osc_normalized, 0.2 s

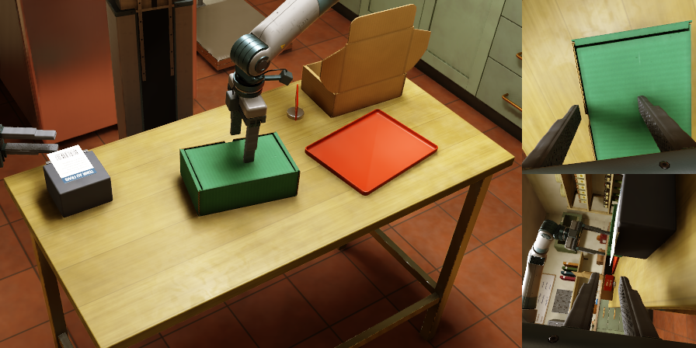R 390 -401 75, 38 92 0, 0 0 -100, 30. L 570 10 94, -10 0 -100, 99 -6 -10, 86. Base. Camera 1762 -540 1148, -67 34 -66, 41 91 6

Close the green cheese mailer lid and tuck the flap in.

[0.102, 0.018, 0.004, 0.000, 0.000, 0.000, 0.54, 0.007, 0.000, 0.081, 0.000, 0.000, 0.000, -0.34, 0.000, 0.000, 0.000]
